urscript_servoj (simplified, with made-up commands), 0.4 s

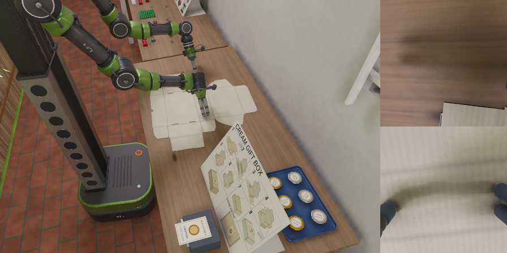R joints -15 22 49 42 -59 82, 588 -30 19, 17 -2 -99, 1 -100 2, 101, tips 0 -59 145, 12 58 147, -12 60 146. L joints 11 15 67 31 -79 69, 584 284 51, 20 19 -96, 1 -98 -19, 126, tips 0 75 146, 12 -74 147, -12 -74 147. Torso joints 757. Base. Camera 427 -1092 1052, 5 67 -74, 99 -12 -4
right: servoj([-0.2549, 0.3827, 0.8635, 0.7377, -1.0373, 1.4369])
right: rq_move(51)
right: set_thumb([0.000, -0.059, 0.145])
right: set_index([0.012, 0.058, 0.147])
right: set_middle([-0.012, 0.060, 0.146])
left: servoj([0.1928, 0.2605, 1.1630, 0.5436, -1.3772, 1.2012])
left: rq_move(0)
left: set_thumb([0.000, 0.075, 0.146])
left: set_index([0.012, -0.074, 0.147])
left: set_middle([-0.012, -0.074, 0.147])
set_torso([0.757])
set_base([0.000, 0.000, 0.0000])

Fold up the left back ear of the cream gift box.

right: servoj([-0.2440, 0.3903, 0.8170, 0.7761, -1.0179, 1.3853])
right: rq_move(56)
right: set_thumb([0.000, -0.060, 0.146])
right: set_middle([-0.012, 0.053, 0.149])
left: servoj([0.1405, 0.2429, 1.1503, 0.4408, -1.2995, 1.2530])
left: set_index([0.012, -0.074, 0.146])
set_torso([0.756])
set_base([0.000, 0.000, 0.0002])
